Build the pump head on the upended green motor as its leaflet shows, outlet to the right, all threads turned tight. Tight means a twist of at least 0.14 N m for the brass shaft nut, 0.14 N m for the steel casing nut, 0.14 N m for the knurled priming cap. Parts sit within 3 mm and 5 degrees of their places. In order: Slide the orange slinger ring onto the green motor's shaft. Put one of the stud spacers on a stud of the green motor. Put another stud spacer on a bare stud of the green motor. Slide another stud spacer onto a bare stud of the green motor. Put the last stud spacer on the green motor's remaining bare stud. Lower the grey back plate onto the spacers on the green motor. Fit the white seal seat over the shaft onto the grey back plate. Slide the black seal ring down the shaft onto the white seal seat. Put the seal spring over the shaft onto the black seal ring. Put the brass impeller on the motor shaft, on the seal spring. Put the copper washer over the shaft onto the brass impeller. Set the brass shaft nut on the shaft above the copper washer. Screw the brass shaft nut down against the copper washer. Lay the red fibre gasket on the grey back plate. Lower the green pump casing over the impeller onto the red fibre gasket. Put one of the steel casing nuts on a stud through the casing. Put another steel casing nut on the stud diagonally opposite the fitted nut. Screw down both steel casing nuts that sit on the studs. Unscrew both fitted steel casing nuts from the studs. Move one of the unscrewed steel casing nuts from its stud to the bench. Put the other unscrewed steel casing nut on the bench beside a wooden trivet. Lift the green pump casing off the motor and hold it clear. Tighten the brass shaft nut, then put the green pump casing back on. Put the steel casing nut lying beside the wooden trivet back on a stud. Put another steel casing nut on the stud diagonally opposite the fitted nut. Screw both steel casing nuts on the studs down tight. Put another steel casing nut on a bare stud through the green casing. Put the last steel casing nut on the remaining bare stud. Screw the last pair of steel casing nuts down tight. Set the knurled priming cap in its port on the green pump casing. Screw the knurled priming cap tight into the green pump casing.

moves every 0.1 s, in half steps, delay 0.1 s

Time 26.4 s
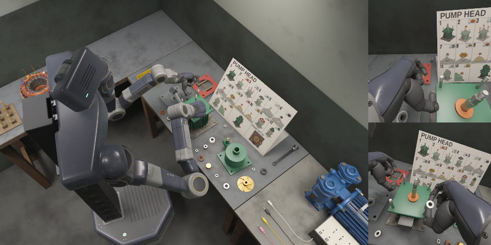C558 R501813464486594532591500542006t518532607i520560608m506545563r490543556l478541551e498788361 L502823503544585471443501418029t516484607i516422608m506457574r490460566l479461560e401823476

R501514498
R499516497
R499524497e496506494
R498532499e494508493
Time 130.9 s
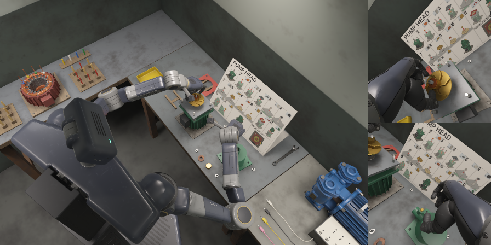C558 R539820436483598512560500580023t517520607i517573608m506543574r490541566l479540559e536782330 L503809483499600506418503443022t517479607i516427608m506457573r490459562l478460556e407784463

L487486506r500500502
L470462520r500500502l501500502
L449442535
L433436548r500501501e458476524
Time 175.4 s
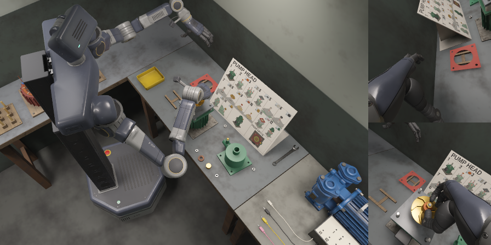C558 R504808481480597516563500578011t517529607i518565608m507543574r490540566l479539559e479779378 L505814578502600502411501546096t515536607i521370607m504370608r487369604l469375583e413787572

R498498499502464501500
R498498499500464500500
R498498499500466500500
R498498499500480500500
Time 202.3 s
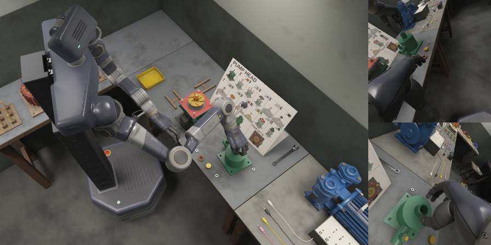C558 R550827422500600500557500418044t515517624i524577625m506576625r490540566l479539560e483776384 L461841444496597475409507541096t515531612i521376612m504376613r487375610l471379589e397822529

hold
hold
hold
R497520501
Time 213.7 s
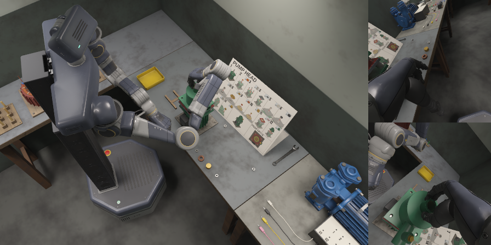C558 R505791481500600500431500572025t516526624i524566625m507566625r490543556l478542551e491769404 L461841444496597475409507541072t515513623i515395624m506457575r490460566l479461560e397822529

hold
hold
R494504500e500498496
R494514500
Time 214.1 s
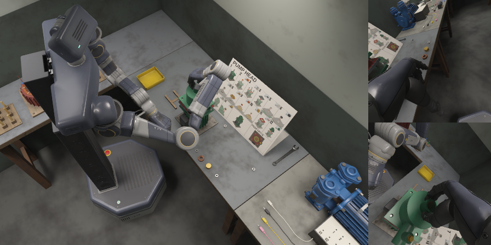C558 R505791481500600500431500572025t516526624i524566625m507566625r490543556l478542551e491769403 L461841444496597475409507541072t515513623i515395624m506457575r490460566l479461560e397822529

R494516500
R494514500
R494506500
R496498500
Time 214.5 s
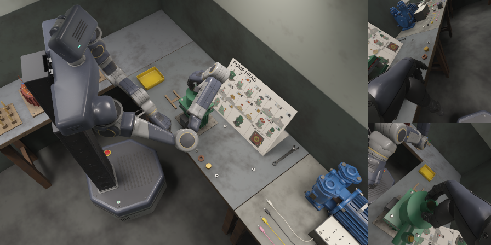C558 R504796481500600500431500572025t516526624i524567625m507567625r490543556l478542551e490771402 L461841444496597475409507541072t515513623i515395624m506457575r490460566l479461560e397822529

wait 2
R496502500t502527490i497487496m499486494
Rt500511497i499495499m500494498
Rt500499500i500501500m500501500
Rt500499500i501502500m500502500
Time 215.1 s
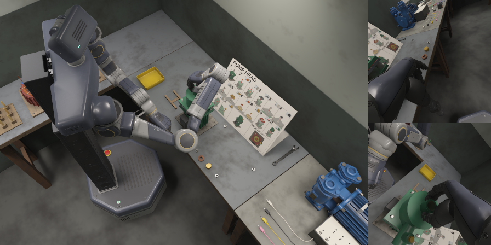C558 R504796481500600500431500572027t516525624i524567625m507567625r490543556l478542551e490771402 L461841444496597475409507541072t515513623i515395624m506457575r490460566l479461560e397822529

R498502499t500498500i500503500m500503500
Rt500497500i500504500m500504500
Rt500491500i500509500m500509500r500499502l500500502
Rt500493500i500506500m500510500r500498506l501498505
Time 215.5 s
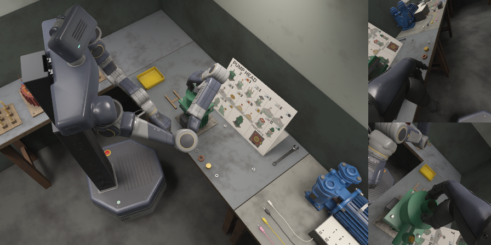C558 R504796481500600500431500572035t516521624i524571625m507570625r490543556l478542551e490771402 L461841444496597475409507541072t515513623i515395624m506457575r490460566l479461560e397822529

Rt500496500m500508500r500499504l501497506
Rt499500500i499501500m499505500r501497504l500499503
Rt500501500r500498504l500500502
Rt500501500l500500502
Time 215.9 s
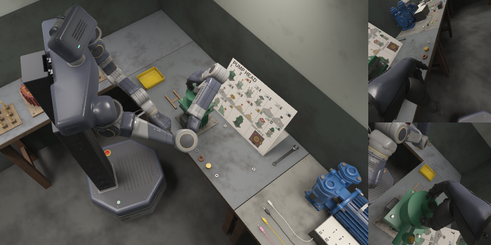C558 R504796481500600500431500572047t515516624i524576625m506580625r490540562l478540557e490771402 L461841444496597475409507541072t515513623i515395624m506457575r490460566l479461560e397822529

R497494501m500499500r500500502
R500470500r500500502
R500442500500504500500m500497500r500501502l501500501
R507438499500514504500
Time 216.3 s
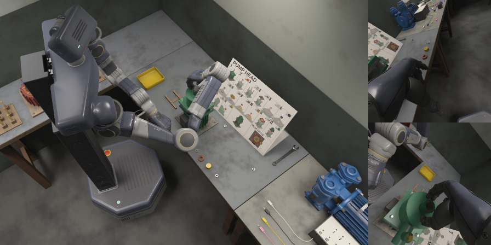C558 R504792481500600500431500572047t515517624i523577625m506579625r490539565l478540558e490770403 L461841444496597475409507541072t515513623i515395624m506457575r490460566l479461560e397822529

R517452494501524509500l501499501e505476493
R525478493502530512500e500490485
R529500492502534512500e496506483
R529510492501536513500e494512483
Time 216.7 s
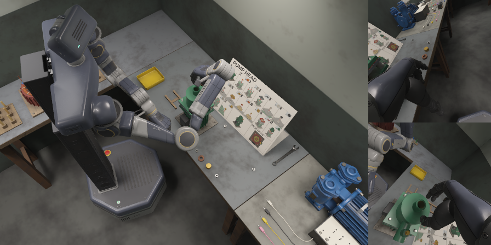C558 R508784480493600501446495584046t515517624i523577625m506577625r490540566l479539560e491766401 L461841444496597475409507541072t515513623i515395624m506457575r490460566l479461560e397822529

R527510492501536513500
R526510493502536512500
R526510493502536512500
R527512492501536513500
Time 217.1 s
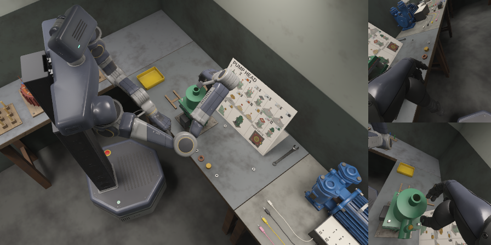C558 R514787478484599505471490595046t515517624i523577625m506577625r490540566l479539560e490769397 L461841444496597475409507541072t515513623i515395624m506457575r490460566l479461560e397822529

R527510492501536513500
R527510492502536512500
R525514493503534510500
R517524494501524507500e491514485
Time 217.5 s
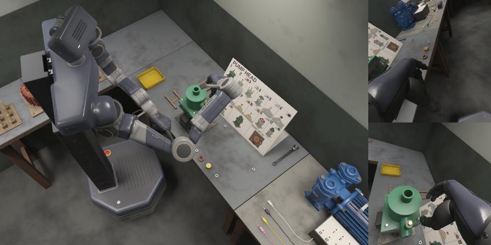C558 R521789476477597512499488599046t515517624i523577625m506577625r490540566l479539560e488772393 L461841444496597475409507541072t515513623i515395624m506457575r490460566l479461560e397822529

R507534499500514504500e491514490
R502526501
R497510501
hold
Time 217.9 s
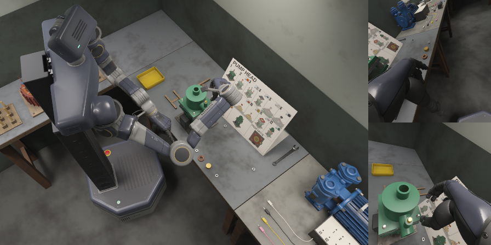C558 R523795476475596514509488599046t515517624i523577625m506577625r490540566l479539560e486776391 L461841444496597475409507541072t515513623i515395624m506457575r490460566l479461560e397822529

hold
Rt500499500i500501500m500499500
Rt500494501i499508502m500490495
Rt500484501i496518501m499476482
Rt500477500i495524499m500469462
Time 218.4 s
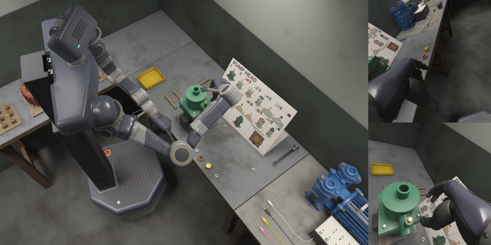C558 R523795476475596514509488599049t515513625i523583627m506570621r490540566l479539560e486776391 L461841444496597475409507541072t515513623i515395624m506457575r490460566l479461560e397822529

Rt500478498i494519497m501479459
Ri495510497m501493475
Rm500498491
Rm500500495
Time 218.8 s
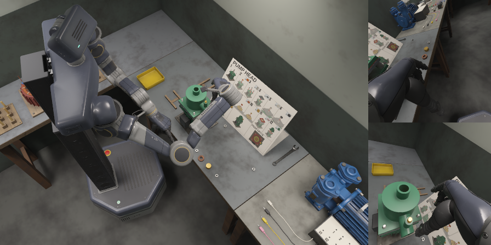C558 R523795476475596514509488599070t515489623i516604624m506544578r490540566l479539560e486776391 L461841444496597475409507541072t515513623i515395624m506457575r490460566l479461560e397822529

hold
hold
hold
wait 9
R502488501500502500500t500511502i500494501
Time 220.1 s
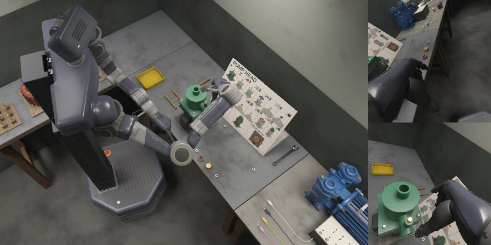C558 R523795476475596514509488599071t515488623i515603625m506544574r490540566l479539560e486776391 L461841444496597475409507541072t515513623i515395624m506457575r490460566l479461560e397822529

R508480501499504502500t500517502i500488501
R521498502498510504500i500490500
R533524503500518506500t500510500i500494499
R543544505500522506500t500509499i500492499
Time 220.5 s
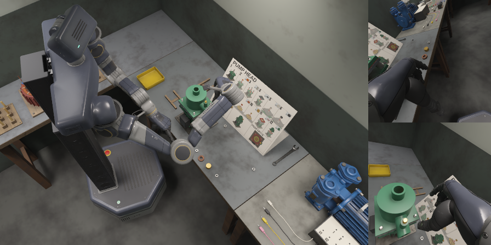C558 R526794476474595515515488598048t515504625i515590626m506544574r490540566l479539560e487774392 L461841444496597475409507541072t515513623i515395624m506457575r490460566l479461560e397822529

R546550504500522506500t500510500i500489500
R546552504499522508500t500510500i500489500
R544552503500524506500t500510500i500488500
R540554501500524506500t500508500i500488500
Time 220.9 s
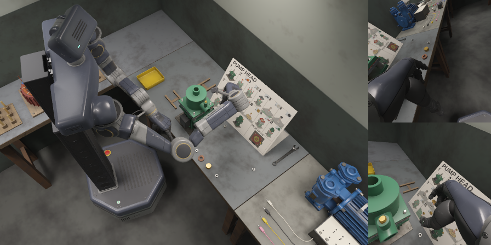C558 R537805477471594519532490594030t515516625i515578626m506544574r490540566l479539560e487777395 L461841444496597475409507541072t515513623i515395624m506457575r490460566l479461560e397822529

R535554499500524506500t500509500i500494500e500510511
R529552497500524506500t500503500i500494500
R523552496501524507500t500504500
R516554493501524507500t500504499i500494499r500500499
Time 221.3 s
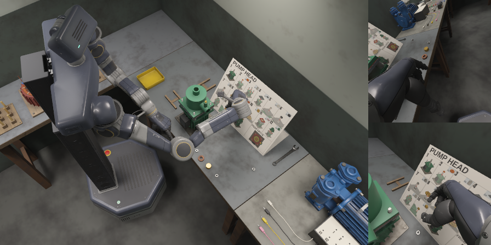C558 R545817477469592525549493587017t515524625i515568626m506543574r490540566l479539560e486780398 L461841444496597475409507541072t515513623i515395624m506457575r490460566l479461560e397822529

R510554491501522507500t501513497i502487497m500500497r500500497l500500498
R503554488501522507500t500501500i500501500m500500501r500500499l500501500
R496552488501524507500i499505501m500500501r500500501l500500501
R492552484501524507500l500500501e475532481
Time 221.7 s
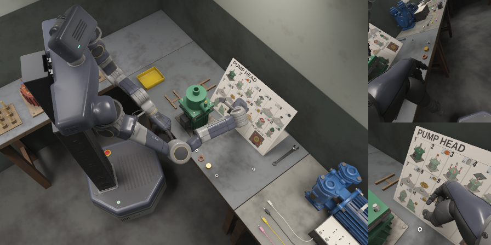C558 R547829475468590531563495577007t516531624i516562625m506543574r490540565l479539559e483786398 L461841444496597475409507541072t515513623i515395624m506457575r490460566l479461560e397822529

R488554482502524505500e472532478
R485554483502524505500
R484552485503522508500
R486552486501520507500
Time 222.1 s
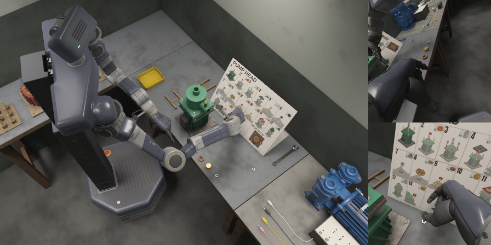C558 R545841472470587539576497565013t515527625i515566626m506544574r490540566l479539560e476794393 L461841444496597475409507541072t515513623i515395624m506457575r490460566l479461560e397822529

R490552487500516504500
R494544493501510503500
R497532497
R496518500
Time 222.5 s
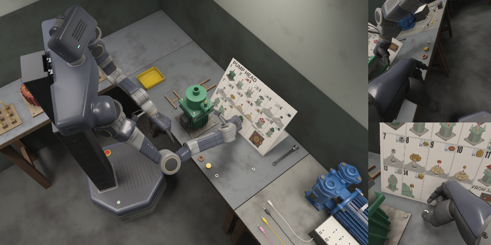C558 R543852469471586543583500556013t515527625i515566626m506544574r490540566l479539560e471800392 L461841444496597475409507541072t515513623i515395624m506457575r490460566l479461560e397822529

R497504501
hold
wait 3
R499498502
hold
